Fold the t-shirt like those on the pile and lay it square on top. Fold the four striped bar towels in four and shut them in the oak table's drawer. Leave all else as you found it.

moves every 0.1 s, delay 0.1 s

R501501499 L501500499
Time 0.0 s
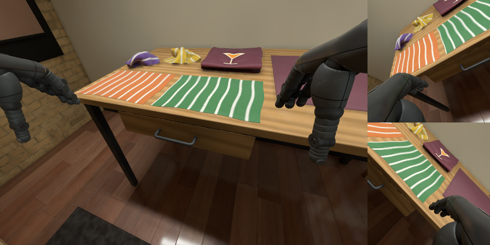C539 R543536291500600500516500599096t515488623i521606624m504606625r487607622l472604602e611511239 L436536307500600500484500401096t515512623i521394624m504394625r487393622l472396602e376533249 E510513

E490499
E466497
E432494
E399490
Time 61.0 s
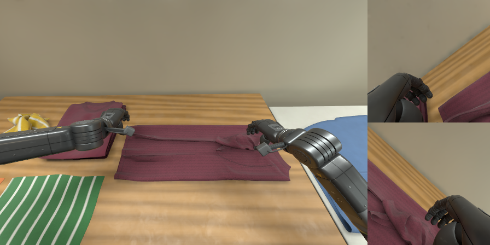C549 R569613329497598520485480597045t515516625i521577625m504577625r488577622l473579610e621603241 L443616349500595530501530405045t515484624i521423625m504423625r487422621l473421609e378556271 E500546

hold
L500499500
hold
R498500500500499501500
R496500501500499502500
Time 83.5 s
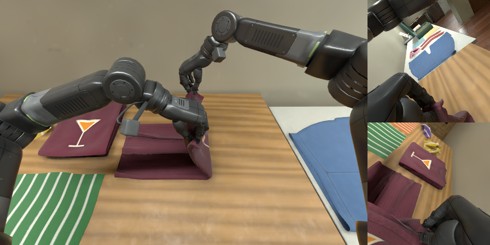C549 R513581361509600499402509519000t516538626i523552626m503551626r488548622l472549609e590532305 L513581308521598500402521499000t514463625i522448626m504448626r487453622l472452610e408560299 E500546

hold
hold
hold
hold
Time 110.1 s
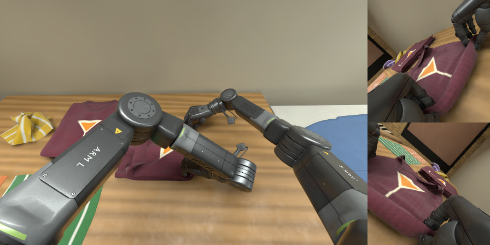C549 R511633360464593495408464486003t517533625i523551626m504552627r487548622l472549610e582582302 L510633312478596515581527448003t517468625i522449626m502450625r487452622l472451609e475559307 E500546

R488465501501500493500 L488465500495503493500
R485460501502500492500 L485461501495502492500
R484461500501500492500 L484462501494502492500
R482461500501500492500 L483463502494502493500
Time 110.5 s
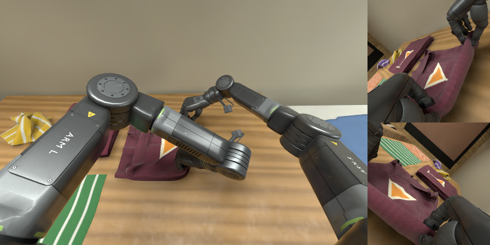C549 R506619361474596497405473486003t517533625i523551626m504552627r487548622l472549610e582573305 L506619313489599508581514443003t517468625i522449626m505450626r487452622l472451609e462549311 E500546

R481463500501500493500 L482463502495502493500e468463501
R480463501501500493500 L481464501496501494500e471452497
R480463500501500494500 L480463501497501495500
R481464499501500495500e483473508 L480465500497502497500e477448487
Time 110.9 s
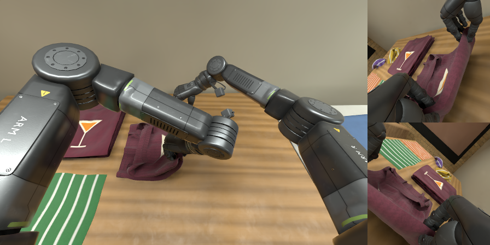C549 R499604361483599497403483486003t517533625i523551626m504552627r487548622l472549610e577563309 L499604313497600503581504441003t517468625i522450626m505450626r487452622l472451609e449533310 E500546

R481464500501500497500e483474506 L480465501e478448484
R480463501501501498500 L480464501499502499500e480448480
R479466500500502498500 L479466499499503500500e474463482
R479466501500502498500 L478466500499503500500e472468481
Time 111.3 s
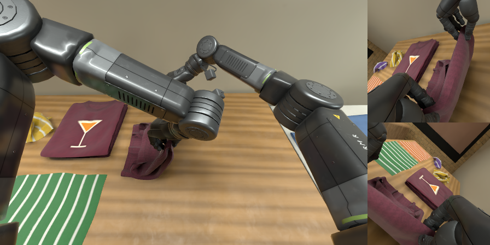C549 R491591362487599498402487487003t517533625i523551626m504552627r487548622l472549610e571553311 L491591314499600501579501438003t517468625i522450626m505450626r487452622l472451609e440514303 E500546

R479466501501503498500 L477466500499503500500e472469478
R480466500501504498500 L477466501499503500500e471473477
R483467499501504498500 L477466501500503500500e472474475
R488466499500504499500 L478467501500504500500e472476473
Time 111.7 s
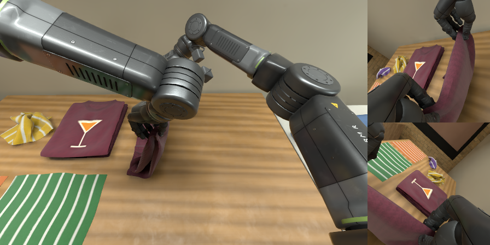C549 R484578363490599500401490491003t517533625i523551626m504552627r487548622l472549610e563544312 L482577315500600500576500435003t517468625i522450626m505450626r487452622l472451609e429503294 E500546

R493466500500505500500 L478467501500504500500e471481474
R497466499500507500500 L477467501500506500500e467490476
R500465499500510500500 L475464503500508501500
R502464499500513500500 L473463504501511502500
